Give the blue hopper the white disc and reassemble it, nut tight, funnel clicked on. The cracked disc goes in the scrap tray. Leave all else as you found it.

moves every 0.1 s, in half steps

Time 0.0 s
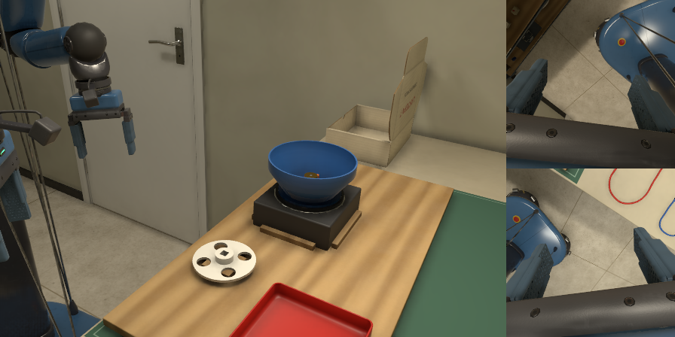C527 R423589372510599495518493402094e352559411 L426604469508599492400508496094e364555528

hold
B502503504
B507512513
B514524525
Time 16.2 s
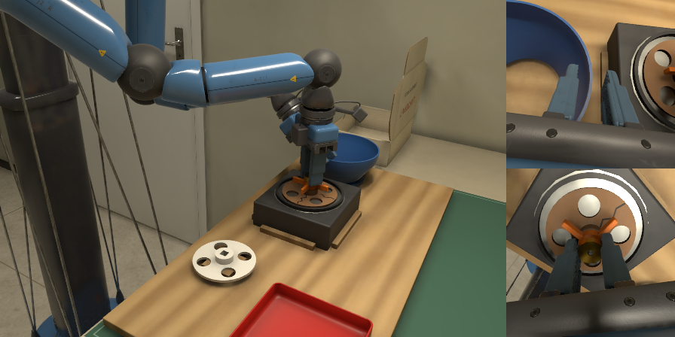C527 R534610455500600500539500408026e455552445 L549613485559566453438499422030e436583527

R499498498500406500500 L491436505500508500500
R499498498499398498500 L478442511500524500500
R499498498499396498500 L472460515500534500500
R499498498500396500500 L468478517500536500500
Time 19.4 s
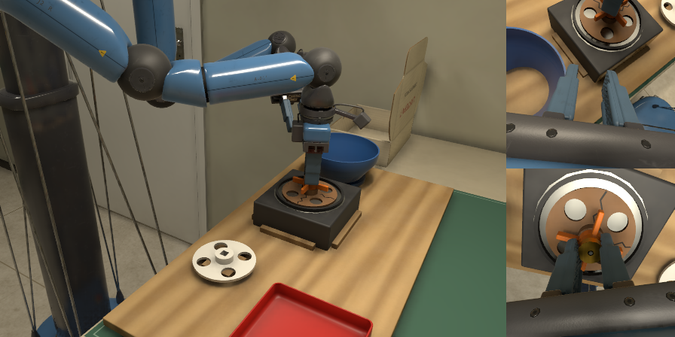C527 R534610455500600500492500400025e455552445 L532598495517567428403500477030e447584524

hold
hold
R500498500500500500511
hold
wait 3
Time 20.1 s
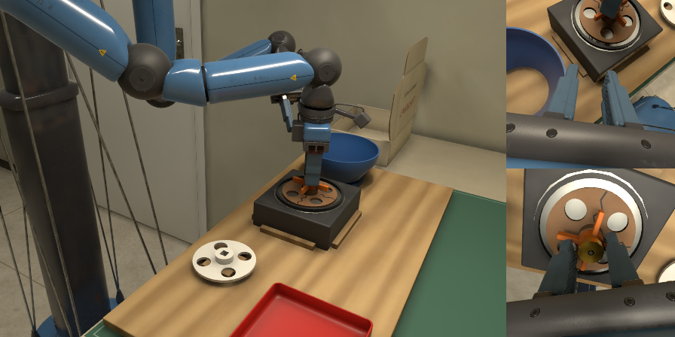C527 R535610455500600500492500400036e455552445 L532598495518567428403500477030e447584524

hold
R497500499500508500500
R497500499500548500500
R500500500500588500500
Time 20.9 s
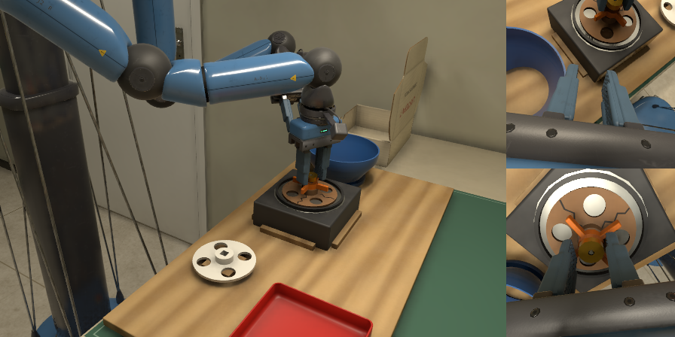C527 R534610455500600500409500460036e455552445 L532598495517567428403500477030e447584524

R500498500500610500500
R500500500500610500500
R498500501500610500500
R498500501500610500500
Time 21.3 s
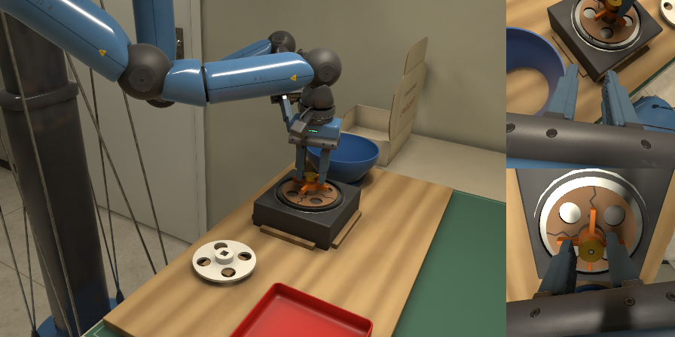C527 R534610455500600500409500541036e455552445 L532598495517567428403500477030e447584524

R500500500500610500500
R500500500500610500500
R500498500500610500500
R500498500500610500500
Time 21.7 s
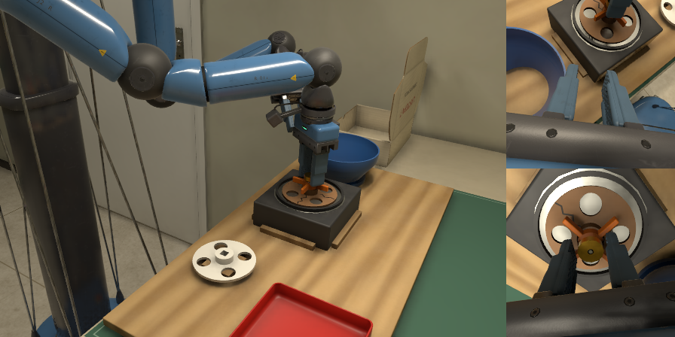C527 R534610455500600500469500595036e455552445 L532598495518567428403500477030e447584524

R500498500500612500500
R500500500500610500500
R500500500502610499500
R500500500502610499500
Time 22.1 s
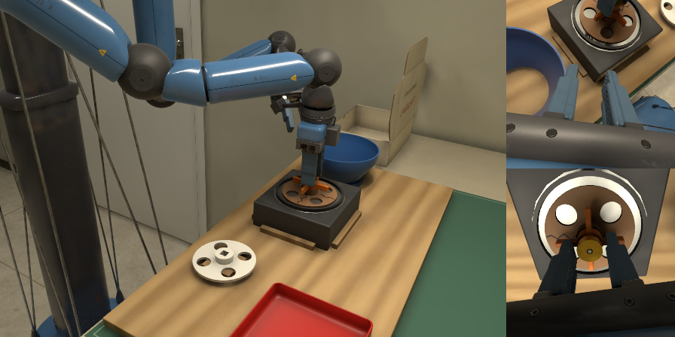C527 R535610455500600500550500586036e455552445 L532598495517567428403500477030e447584524

R497500499500610500500
R497500499500610500500
R500500500500610500500
R500498500500610500500
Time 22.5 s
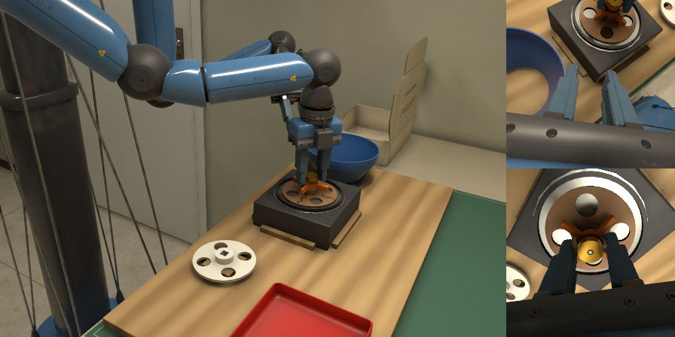C527 R534610455500600500598500521036e455552445 L532598495518567428403500477030e447584524

R500498500500610500500
R500500500500610500500
R500500500500610500500
R500500500500610500500
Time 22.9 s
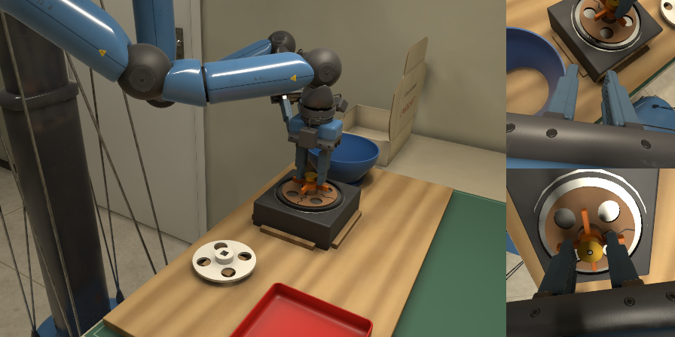C527 R534610455500600500581500441036e455552445 L532598495518567428403500477030e447584524

R500498500500612500500
R500498500500604500500
R500500500500564500500
R500500500500522500500
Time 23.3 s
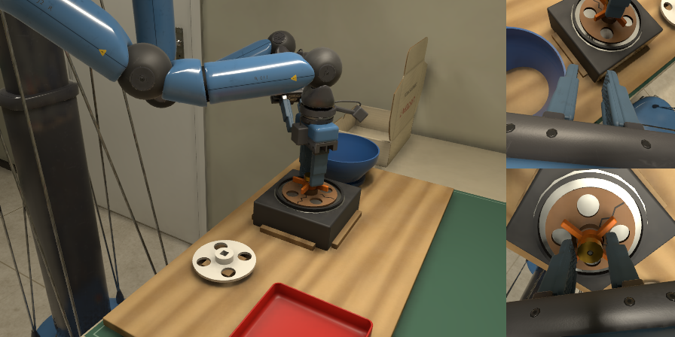C527 R534610455500600500533500406036e455552445 L532598495518567428403500477030e447584524

hold
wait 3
R498500501500500500464
hold
hold
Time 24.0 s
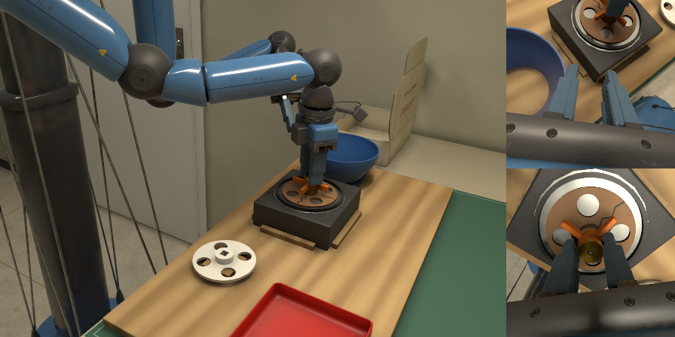C527 R534610455500600500533500406027e455552445 L532598495517567428403500477030e447584524

hold
hold
hold
R500498500500474500500
R500498500500430500500
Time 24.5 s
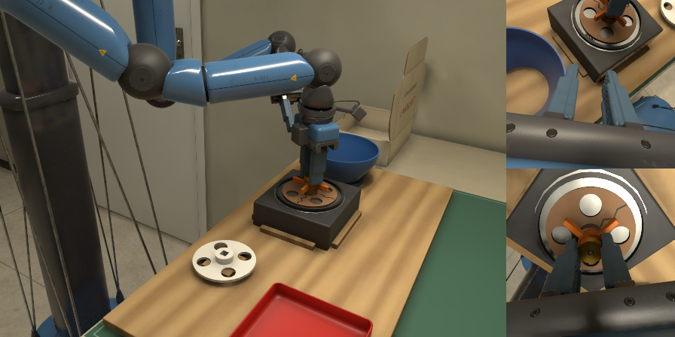C527 R534610455500600500547500412026e455552445 L532598495517567428403500477030e447584524

R500498500500400500500
R500498500500392500500
R500498500500390500500
R500498500500390500500
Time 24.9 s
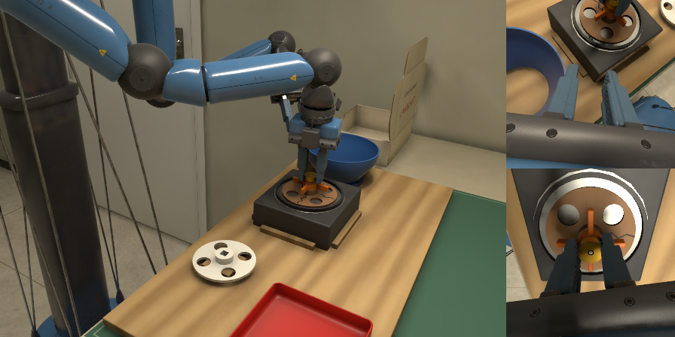C527 R534610456500600500593500464026e455552445 L532598495518567428403500477030e447584524

R500498500500390500500
R502498499500390500500
R502498499500388500500
R502498499500388500500
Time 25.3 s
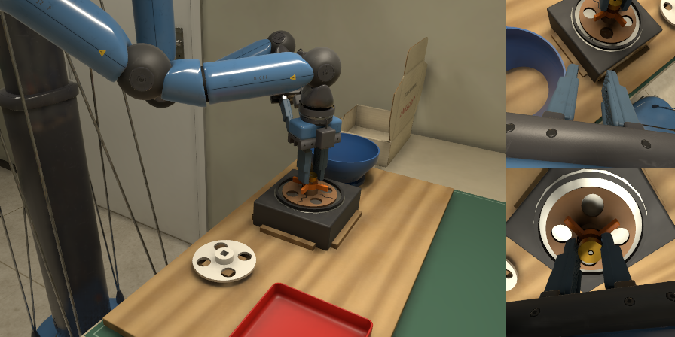C527 R534610456500600500589500546026e455552445 L532598495518567428403500477030e447584524

R502498499500390500500
R502498499500390500500
R502498499500390500500
R502498499500390500500
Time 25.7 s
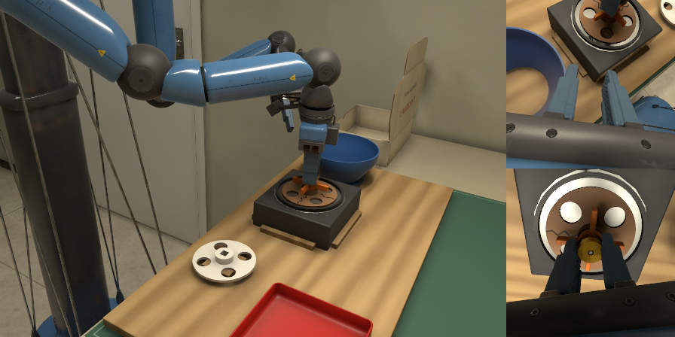C527 R534610455500600500526500597026e455552445 L532598495518567428403500477030e447584524

R502498499500390500500
R502498499500390500500
R502498499500390500500
R502498499500390500500
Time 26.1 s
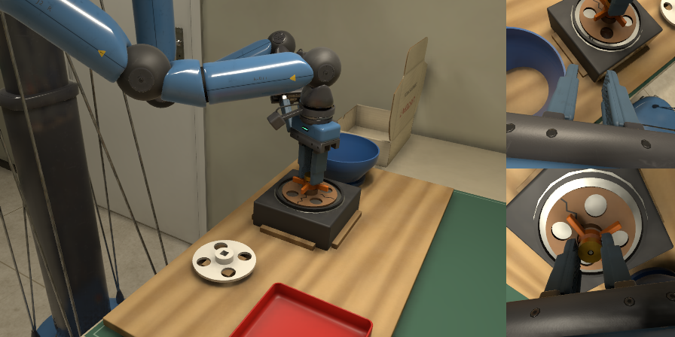C527 R534610455500600500437500578026e455552445 L532598495518567428403500477030e447584524

R503498501500390500500
R501498502500390500500
R501498502500388500500
R501498502500388500500 L500500500
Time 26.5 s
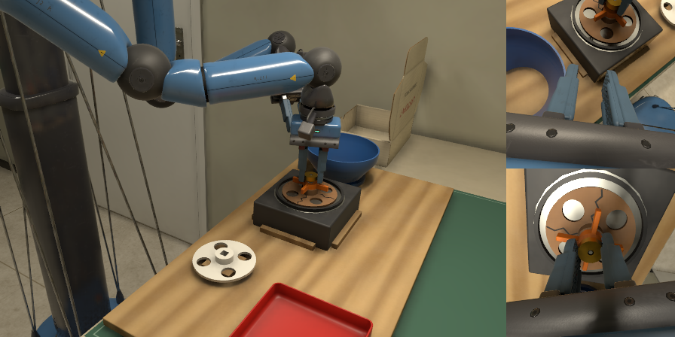C527 R534610455500600500400500505026e455552445 L532598495517567428403500477030e447584524

R500498500500390500500
R500498500500390500500
R500498500500390500500
R500498500500390500500
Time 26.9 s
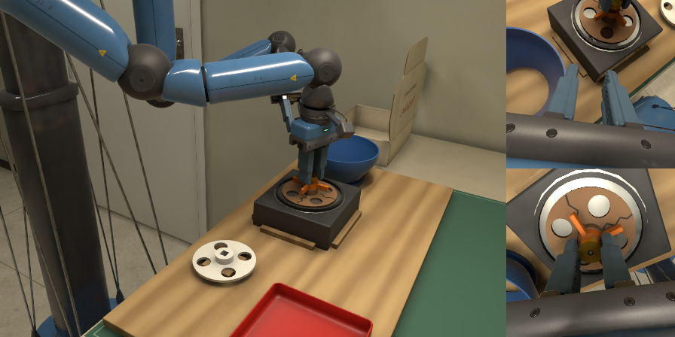C527 R534610455500600500429500429026e455552445 L532598495518567428403500477030e447584524

R500498500500390500500
R500498500500390500500
R500498500500414500500
R500498500500458500500
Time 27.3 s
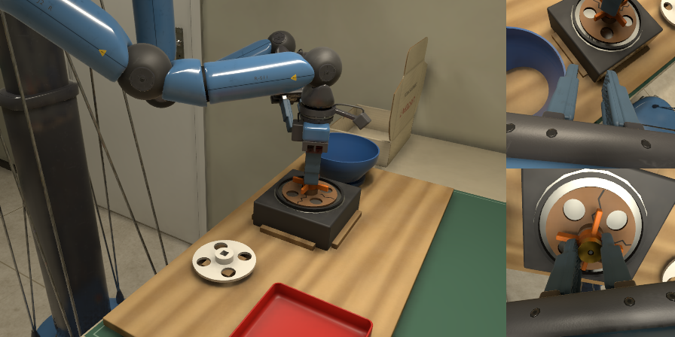C527 R534610455500600500491500400026e455552445 L532598495518567428403500477030e447584524

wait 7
R499498498500500500510
hold
hold
hold
